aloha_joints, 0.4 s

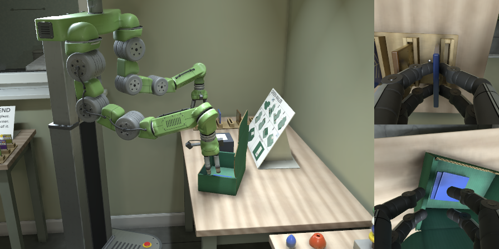R joints 2 4 53 53 68 -134 -52, 567 -134 893, 6 30 -95, -29 92 27, 30, tips 18 -23 147, 18 23 147, -18 23 147, -18 -23 147. L joints 59 -6 71 37 45 -127 7, 315 589 859, 0 0 -100, -93 -36 0, 1, tips 18 8 146, 18 -9 146, -18 -9 146, -18 9 145. Torso joints 707. Base. Camera 896 -1545 1599, -28 90 -34, 96 29 -2
[1.034, -0.112, 1.235, 0.650, 0.789, -2.216, 0.126, 0.01, 0.018, 0.008, 0.146, 0.018, -0.009, 0.146, -0.018, -0.009, 0.146, -0.018, 0.009, 0.145, 0.029, 0.063, 0.932, 0.919, 1.190, -2.345, -0.915, 0.24, 0.018, -0.023, 0.147, 0.018, 0.023, 0.147, -0.018, 0.023, 0.147, -0.018, -0.023, 0.147, 0.707, 0.000, 0.000, 0.000]

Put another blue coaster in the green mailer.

[1.006, -0.152, 1.387, 0.612, 0.870, -2.340, 0.235, 0.00, 0.018, -0.015, 0.132, 0.018, 0.024, 0.125, -0.018, 0.023, 0.126, -0.018, -0.023, 0.125, 0.029, 0.062, 0.932, 0.919, 1.190, -2.345, -0.915, 0.24, 0.018, -0.023, 0.147, 0.018, 0.023, 0.147, -0.018, 0.023, 0.147, -0.018, -0.023, 0.147, 0.708, 0.000, 0.000, 0.000]
